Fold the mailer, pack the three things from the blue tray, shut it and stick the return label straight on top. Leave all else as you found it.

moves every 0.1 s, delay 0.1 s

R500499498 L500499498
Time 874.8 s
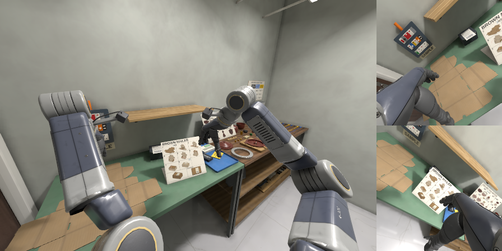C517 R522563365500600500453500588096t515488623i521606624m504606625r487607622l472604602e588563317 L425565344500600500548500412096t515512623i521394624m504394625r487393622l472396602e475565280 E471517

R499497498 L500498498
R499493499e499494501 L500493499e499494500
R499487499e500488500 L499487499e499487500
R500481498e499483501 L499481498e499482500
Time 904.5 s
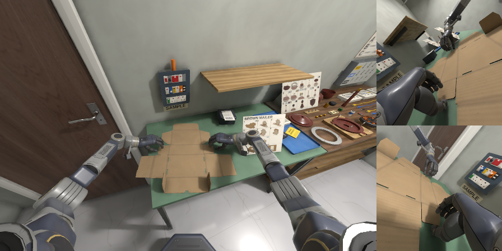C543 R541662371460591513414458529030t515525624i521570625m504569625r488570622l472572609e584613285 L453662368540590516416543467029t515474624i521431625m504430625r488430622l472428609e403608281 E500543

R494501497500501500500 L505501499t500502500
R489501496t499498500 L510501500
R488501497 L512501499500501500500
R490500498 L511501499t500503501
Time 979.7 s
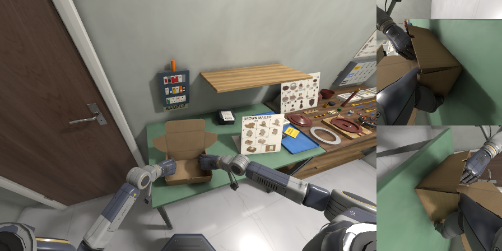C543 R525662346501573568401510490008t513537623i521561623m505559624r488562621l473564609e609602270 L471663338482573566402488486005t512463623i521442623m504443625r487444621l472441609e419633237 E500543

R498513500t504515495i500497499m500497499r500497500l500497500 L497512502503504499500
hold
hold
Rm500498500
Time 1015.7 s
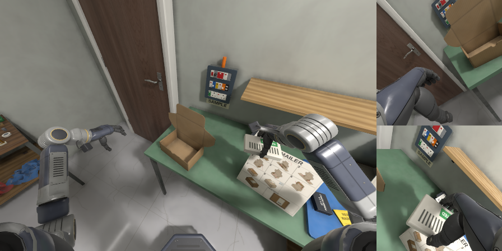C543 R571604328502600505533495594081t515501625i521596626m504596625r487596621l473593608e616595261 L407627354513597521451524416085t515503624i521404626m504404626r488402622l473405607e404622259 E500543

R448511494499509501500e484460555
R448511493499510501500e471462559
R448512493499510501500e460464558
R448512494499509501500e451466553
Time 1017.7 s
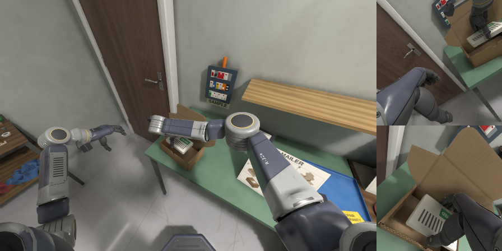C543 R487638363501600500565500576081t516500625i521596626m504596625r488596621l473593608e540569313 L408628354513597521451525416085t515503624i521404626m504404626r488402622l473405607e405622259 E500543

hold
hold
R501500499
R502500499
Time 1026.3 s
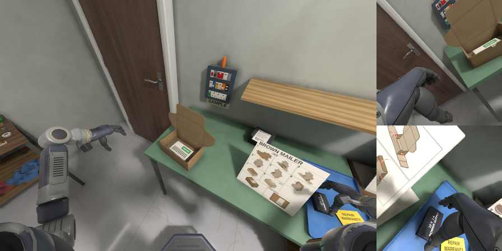C543 R651654293500600500535500594096t515489623i521600626m504604625r487605621l472604602e581632238 L407627355513597521451524416085t515503624i521404626m504404626r488402622l473405607e403621259 E500543

R500511499500499500500
R500521499i500504499
R500520499
R500514499
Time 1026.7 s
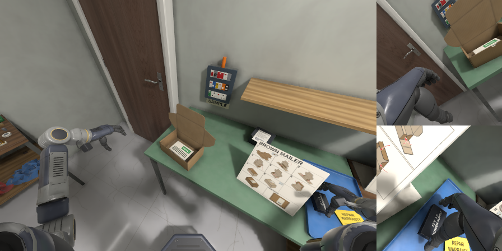C543 R651660293500600500534500594096t515489623i521602626m504604625r487605621l472604602e579633238 L407627355513597521451524416085t515503624i521404626m504404626r488402622l473405607e403621259 E500543

hold
hold
R500499499
Rt500511502i500492501m500492500r500491500l500494503
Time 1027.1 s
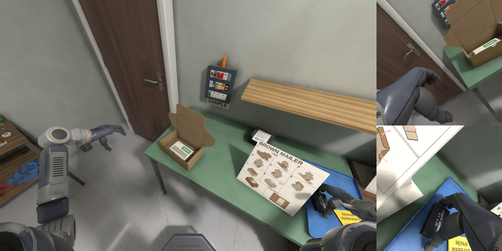C543 R651662293500600500534500594096t515489623i521604625m504604625r487605621l472604602e578634238 L407627355513597521451524416085t515503624i521404626m504404626r488402622l473405607e403621259 E500543

Rt500514502i500488501m500488500r500488500l500491504
Ri500488500m500488500r500488500l500492504
Rt500500501i500499500m500501500r500497500l500497502
Rt500509504i500499501m500501500
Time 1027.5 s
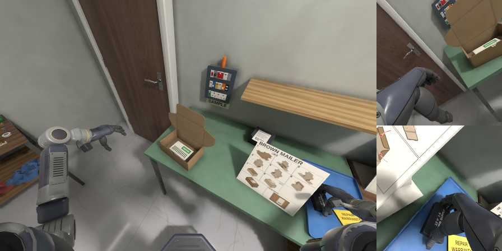C543 R651662293500600500534500594086t515495623i521595625m504596625r487595621l472596606e578634238 L407627355513597521451524416085t515503624i521404626m504404626r488402622l473405607e403621259 E500543

Rt500519504i499494502m500499500r500499500
R500497499t499520502i499491502m500496500r500497500
R500492499i499488501m500495500r500496501
R500484499m500494500r501494501l499500500
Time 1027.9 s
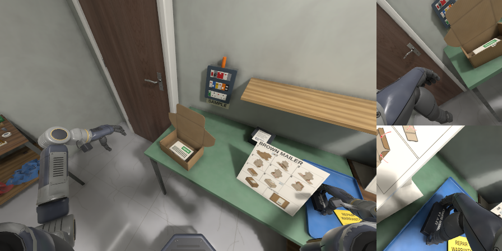C543 R651662293500600500534500594082t516501626i521597626m504597625r487597621l472595607e578634238 L407627355513597521451524416085t515503624i521404626m504404626r488402622l473405607e403621259 E500543

R500476500
R500478500r501496500
R499489499l500501500
hold
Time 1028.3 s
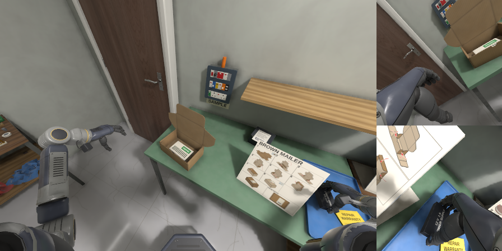C543 R651653293500600500534500594081t515499626i521595626m504596625r487595622l472593608e581632238 L407627355513597521451524416085t515503624i521404626m504404626r488402622l473405607e403621259 E500543

hold
hold
R500499499
hold
R500499498
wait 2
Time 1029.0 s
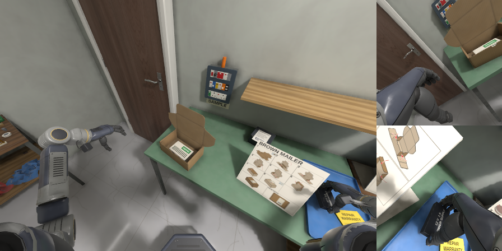C543 R651653293500600500534500594081t515499626i521595626m504596625r487595621l472594607e581632238 L407627355513597521451524416085t515503624i521404626m504404626r488402622l473405607e403621259 E500543

hold
R507480493
R513459486
R513449484501501499500e528485495
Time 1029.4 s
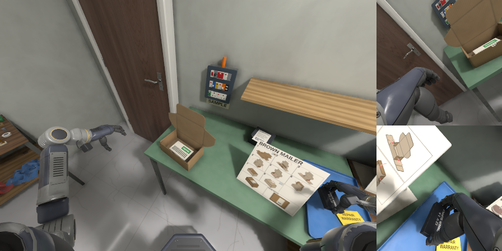C543 R653648291500600500534500594081t515499626i521595626m504596625r487595621l472594607e583632238 L407627354513597521451524416085t515503624i521404626m504404626r488402622l473405607e403621259 E500543

R509449487
R504448492501501500500
R499446496501502500500
R492447501t498516501i501490501r500496501
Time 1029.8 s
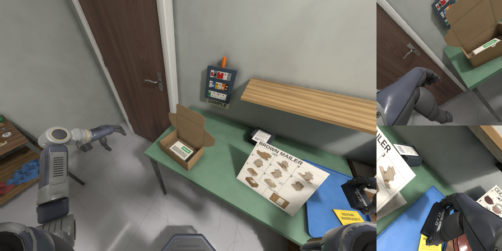C543 R656625287501600502536498593081t515499626i521595626m504596625r487595621l472594607e595625237 L407627355513597521451524416085t515503624i521404626m504404626r488402622l473405607e403621259 E500543

R486450506501500500500
R475460515502498500500
R466471522502496500500e508493510
R459481526501494500500e503498510
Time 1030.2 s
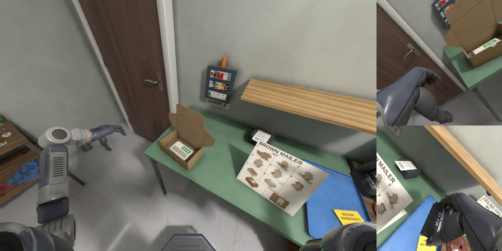C543 R647606292501600504535496594081t514499626i521595626m504596625r487595622l472594607e603618240 L407627355513597521451524416085t515503624i521404626m504404626r488402622l473405607e403621259 E500543

R456488528501494500500e501499506
R455493528t501516501m500496500r500497500e501499500
R455495526501498500500e503496496
R453497524e504495498
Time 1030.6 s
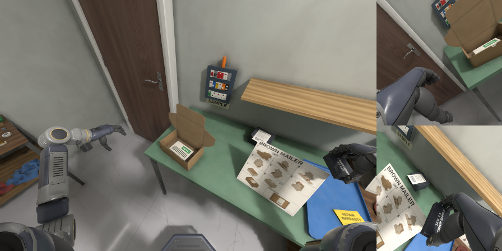C543 R629601304502600505529495596081t514499626i521595626m504596625r487595622l472594607e604617242 L407627355513597521451524416085t515503624i521404626m504404626r488402622l473405607e403621259 E500543

R452499524e506494501
R452500524t500518501i500488501m500494500l500499501e509491505
R452499523e513485507
R452500523e513483513
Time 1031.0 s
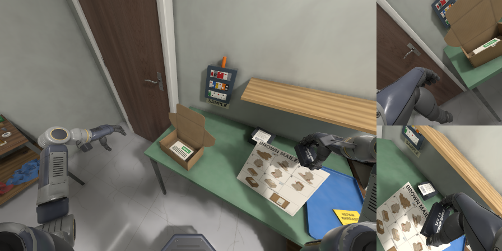C543 R608601315502600505528495596081t515499625i521595626m504595625r487595622l472594608e607614242 L407627355513597521451524416085t515503624i521404626m504404626r488402622l473405607e403621259 E500543

R452500523e512481520
R452501520e510482526
R450502517500501501500e508480530
R449505512500504501500e509473532
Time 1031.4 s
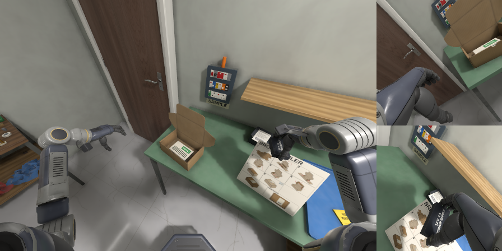C543 R587602325502600505528495596081t515499625i521594626m504595625r487595622l473591608e613606250 L407627354513597521451524416085t515503624i521404626m504404626r488402622l473405607e403621259 E500543

R448507506500506500500e509466535
R448510500500508501500e504462541
R448511496499509501500e496462548
R448512495499509501500t501517501i499489501m500495500r500496500e487462553
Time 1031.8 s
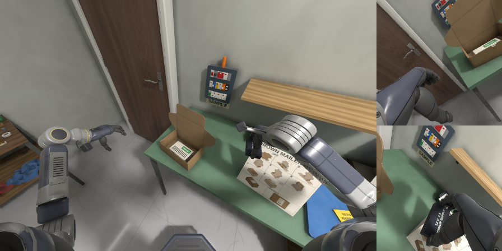C543 R564606328502600504537495593081t515499625i521594626m504595625r487595622l473591608e616592266 L407627354513597521451524416085t515503624i521404626m504404626r488402622l473405607e403621259 E500543

R448512495500509501500e476461556
R448512494499509501500e464463557
R448512494499510501500e456467554
R449512498499510501500e449471547
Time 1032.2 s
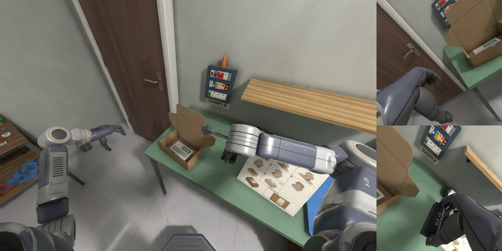C543 R541611326502600502549497587081t516499625i521594626m504595625r487594622l473592608e606575290 L407627354513597521451524416085t515503624i521404626m504404626r488402622l473405607e404621259 E500543

R450513504499509501500e444470539
R453515512499507501500e448472529
R456516521500505501500e450472521
R461516530500503501500e458480514
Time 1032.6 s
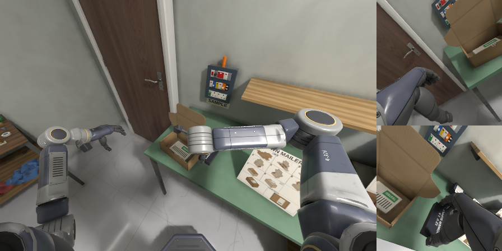C543 R520618329502600501560498580081t516499625i521594626m504595625r487594622l473592608e583562308 L407627354513597521451524416085t515503624i521404626m504404626r488402622l473405607e404621259 E500543

R466515536500502501500e464498510
R469516538500502501500e465511508
R470516539500502501500e466512506
R469517538500502501500t499518501i500488501e463514504
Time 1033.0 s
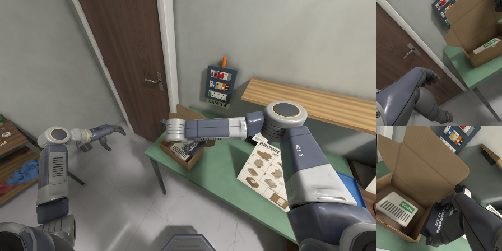C543 R504626345501600500563499578081t516499625i521594626m504595625r487594622l473592608e564559313 L407627354513597521451524416085t515503624i521404626m504404626r488402622l473405607e404622259 E500543

R469518537500502501500
R470523534
R473527528
R485519516
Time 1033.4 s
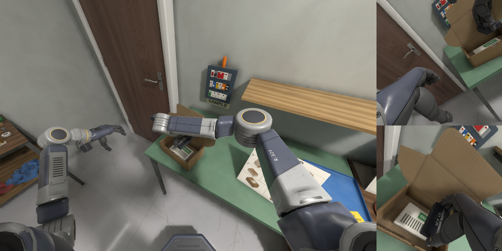C543 R490634361501600499565500576081t516499625i521594626m504595625r487594622l473592608e547566314 L407627354513597521451524416085t515503624i521404626m504404626r488402622l473405607e404621259 E500543

hold
R502500499
hold
R502503499
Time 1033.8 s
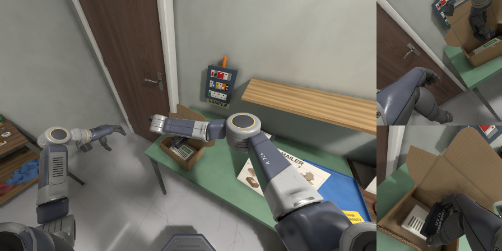C543 R488638364500600500565500576081t516499625i521594626m504595625r487594622l473592608e541569313 L407627354513597521451524416085t515503624i521404626m504404626r488402622l473405607e404621259 E500543

R503517502
R504532503
R504536502
R503532500
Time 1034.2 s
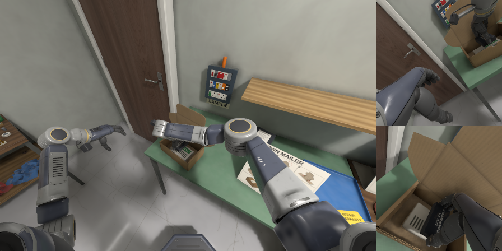C543 R488645365501600500565500576081t516499625i521594626m504595625r487594622l473592608e540574312 L407627354513597521451525416085t515503624i521404626m504404626r488402622l473405607e404621259 E500543

R501523499
R500513499
R501505499
Rt498518501r501496501
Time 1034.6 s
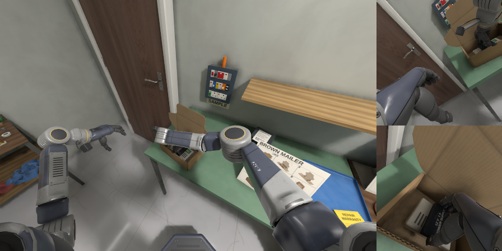C543 R489656366501600500565500576081t516499625i521594626m504595625r487594622l473592608e538580311 L407627354513597521451524416085t515503624i521404626m504404626r488402622l473405607e404621259 E500543

hold
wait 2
R501500499t499513501i500491501m500496500r500498500l500501500
Rt500504500i500497500m500499500r500499500
Rt500499500i500501500m500501500r500501500
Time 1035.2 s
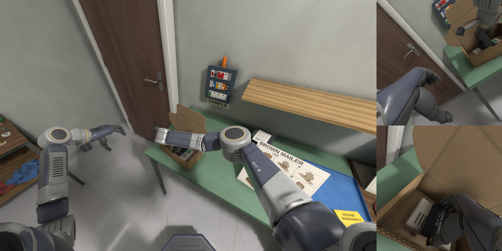C543 R489656366501600500565499576081t515499625i521594626m504595625r488595622l472592608e538580311 L407627354513597521451524416085t515503624i521404626m504404626r488402622l473405607e404621259 E500543

Rt500498500i500503500m500502500r500502500l500502499
Rt500498500i500502501m500504500r500504500l500503499
Rt500498500i500503500m500504500r500504500l500503499
Ri500502500
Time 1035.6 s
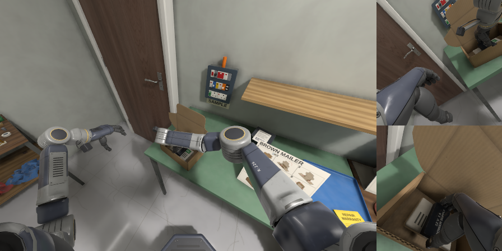C543 R489657366501600500565500576087t514496625i521597626m504598625r487598622l472595607e538581311 L407627354513597521451524416085t515503624i521404626m504404626r488402622l473405607e404621259 E500543

Ri500503500m500504500r500504500l500504498
R501496499t500499500i500503500l500507497
R501480498t500498500i500502500e504487503
R501462497i500501500e506477506
R505453494t501498500
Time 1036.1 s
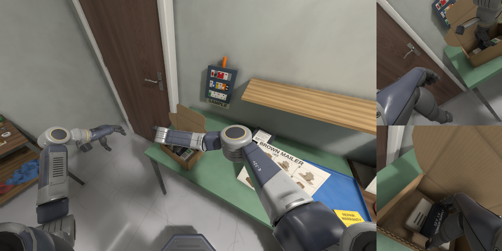C543 R489653365500600500565500576093t514493625i521601626m504602626r487602622l473601604e539578311 L407627354513597521451524416085t515503624i521404626m504404626r488402622l473405607e404621259 E500543

R509453488t501503500i500499500m500496500r500497500l500499501
R518458478t500505500i500498500r500496500l500494503
R526467468500499500500t500504500i500499499m500496500e537481503
R531475462500498500500i500502499m500496500r500496500e539482501
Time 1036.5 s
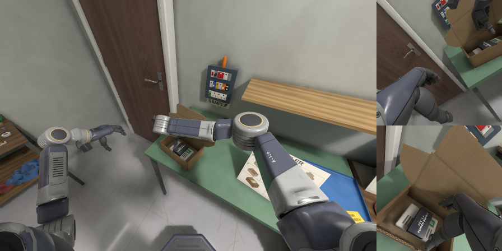C543 R493634360500600501565499576090t515494624i521597627m504599625r487600622l473600605e548568314 L407627354513597521451525416085t515503624i521404626m504404626r488402622l473405607e404622259 E500543

R534480460500498499500e539487498
R534482459500498499500i500504498e538490495
R534483459499498500500t500498500i500507499e534481493
R535483460499498500500t500507502i500502500m500497500e534471490
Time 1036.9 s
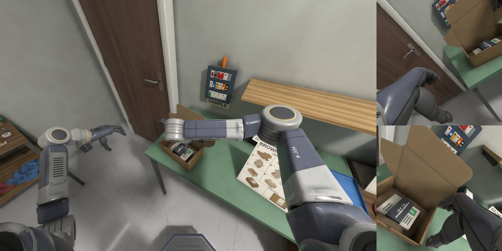C543 R506624344501600502562498578084t515497625i521595627m504596625r487596622l473594607e565562313 L407628354513597521451525416085t515503624i521404626m504404626r488402622l473405607e404622259 E500543

R538482463500497499500t500503500i500503499m501500500e533463486
R543483469500496499500t500501499i500498499e540468480
R548484478499494500500m500501500e551476471
R552485489499492500500t500498499i500498499e557485462
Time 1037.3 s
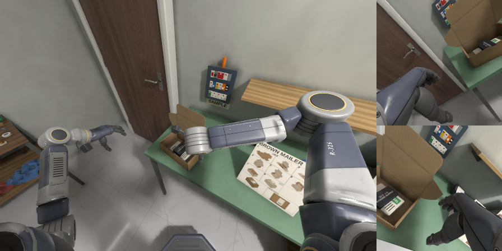C543 R522617328501600503558497581082t515500625i521598626m504595625r487596622l473594607e581548307 L407628354513597521451525416085t515503624i521404626m504404626r488402622l473405607e404622259 E500543

R554486497500491499500t500503500m500499500e563503455
R554486501501491499500t500512501i500496501m500497500e563520448
R553486503501491500500t500500499i500499500m500501500e556523440
R553486504501491500500t500497500m500501500e547522434
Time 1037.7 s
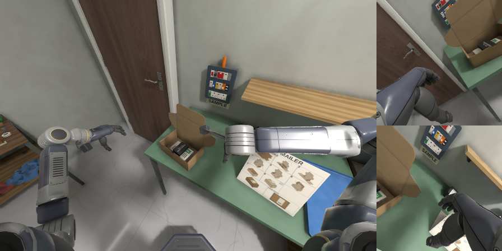C543 R545610326501600503547497588079t515501625i521596625m504594625r487596622l473595607e608548287 L407627354513597521451525416085t515503624i521404626m504404626r488402622l473405607e404621259 E500543

R554487504501491499500
R554487502501491499500t500497500
R554488499501492499500
R554490494501494499500e510507434
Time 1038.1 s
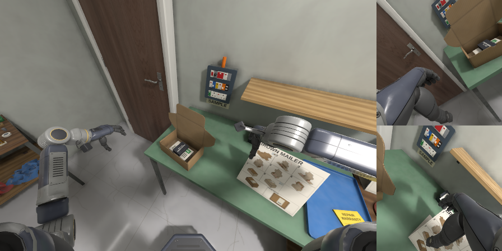C543 R568604328501600504535496594082t515498625i521595625m504595625r487596622l473595607e624555257 L407627354513597521451525416085t515503624i521404626m504404626r488402622l473405607e403621259 E500543

R553492488501496500500e503509437
R552495482500498500500e498511441
R549498478e493510448
R541499479e492509456
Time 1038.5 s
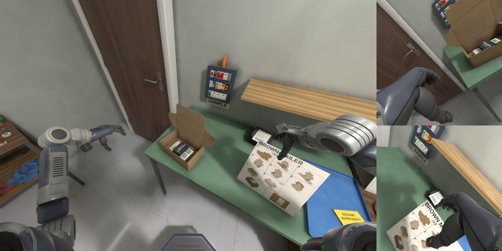C543 R591601323501600505528495596082t515498624i521595625m504595625r487596622l473595607e626559229 L407627354513597521451524416085t515503624i521404626m504404626r488402622l473405607e403621259 E500543

R533499482e491508468
R530499485e493530481
R532499484e491568492
R538499481e485581502
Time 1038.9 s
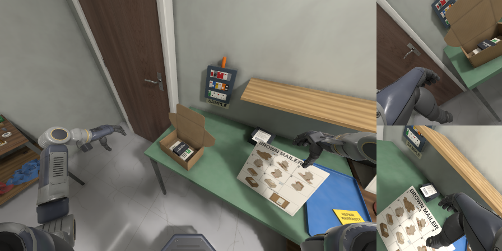C543 R607601316501600505528495596082t515498624i521595625m504595625r487596622l473595607e622567214 L407627355513597521451524416085t515503624i521404626m504404626r488402622l473405607e404621260 E500543

R542500477e481569507
R545501474e481552508
R546503472e483538508
R546505471499502499500e487527507
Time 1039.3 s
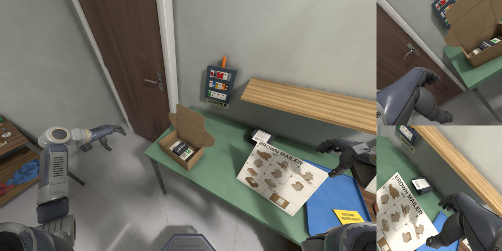C543 R622601308501600506528494596082t515498624i521595625m504595625r487596622l473595607e614597215 L407627355513597521451524416085t515503624i521404626m504404626r488402622l473405607e403621259 E500543

R545507470499504499500e489520506
R544510469498505500500e491516507
R542515470498504500500e491517511
R539523472499500500500e490519515
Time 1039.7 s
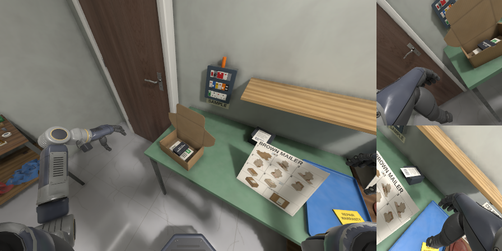C543 R643603295501600505532495595082t515498624i521595625m504595625r487596622l473595607e609607218 L407627355513597521451524416085t515503624i521404626m504404626r488402622l473405607e403621259 E500543

R535531475499496500500e489518517
R530539479498492499500e490516518
R527543481498489499500e492513519
R525545483499488499500e495509519
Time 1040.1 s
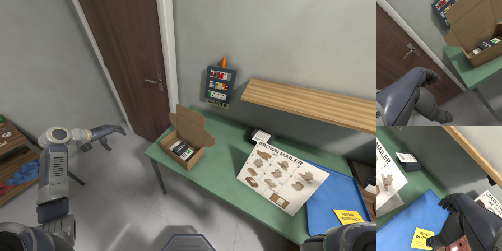C543 R661618282500600503528497596082t515498624i521595625m504595625r487596622l473595607e605615225 L407627355513597521451524416085t515503624i521404626m504404626r488402622l473405607e403621259 E500543

R522546485499489499500e498504512
R519549489499490499500e500502507
R515548493499493499500e499503509
R509547499e496506509
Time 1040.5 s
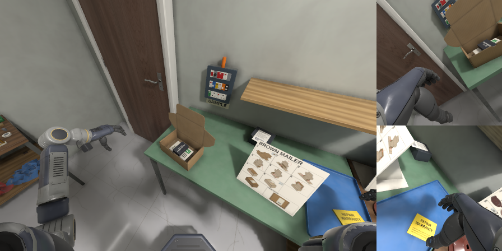C543 R670639276500600502512499599082t515498624i521595625m504595625r487596622l473595607e604617231 L407627355513597521451524416085t515503624i521404626m504404626r488402622l473405607e403621259 E500543

R504539502500499499500
R500520501
R499504499
hold
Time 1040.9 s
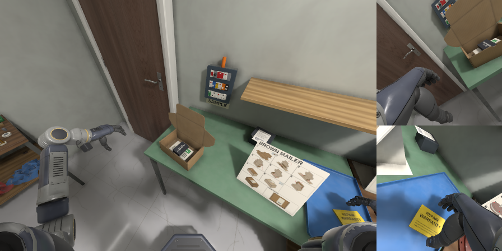C543 R673655276500600501508499600082t515498624i521595625m504595625r487596622l473595607e602619233 L407627355513597521451524416085t515503624i521404626m504404626r488402622l473405607e403621259 E500543

R500499499
hold
hold
Rt500498500i499503500m500489498r500495500
Rt500494500i497506500m500468487r500477494l501487503
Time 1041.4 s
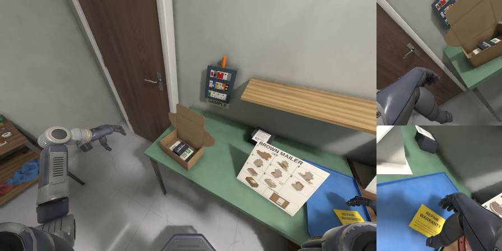C543 R673655276500600501509499600082t515498624i521595625m504595625r487596622l473595607e602619233 L407627355513597521451524416085t515503624i521404626m504404626r488402622l473405607e403621259 E500543

Rt500491499i495508499m501452464r502449472l505458496
Rt500492499i495506499m502462458r502452454l507445471
Ri497504499m502481467r503471452l504460452
Rm501495485l502487457
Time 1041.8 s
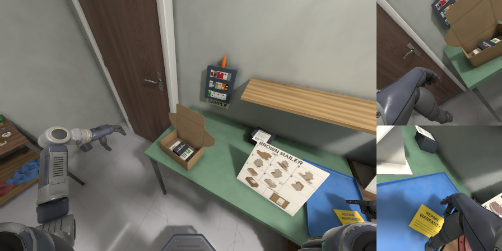C543 R673655276500600501509499600071t515489623i516604624m506546587r489543587l478542593e602619233 L407627355513597521451524416085t515503624i521404626m504404626r488402622l473405607e403621259 E500543

Rm500498493l500502481
Rm500500495r500500498l501500495
Rt500502501i500497501r500500499l500500497
R499502499t500509501i500491501l500500497
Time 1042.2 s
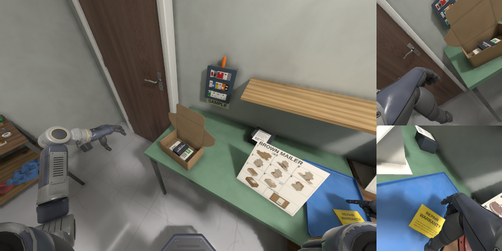C543 R673655276500600501509499600071t515488623i515605624m506543576r490540567l479538562e602619233 L407627355513597521451524416085t515503624i521404626m504404626r488402622l473405607e403621259 E500543

R500507499r500500499
R500510499t500506501i500494501
R500511499i500498500
R500511499
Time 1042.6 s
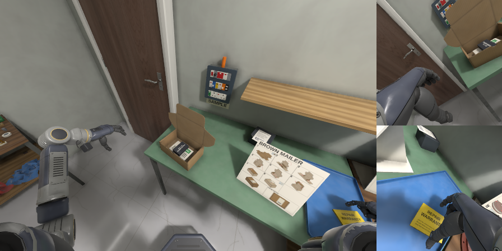C543 R673658276500600501509499600059t515496624i515596625m506544575r490540566l478539560e601619234 L407627355513597521451524416085t515503624i521404626m504404626r488402622l473405607e403621259 E500543

R500511499
R500510499t500500499
R500509500t500499500i500498501
R499507500t500505501i500493501m500500497r500500498l501500498
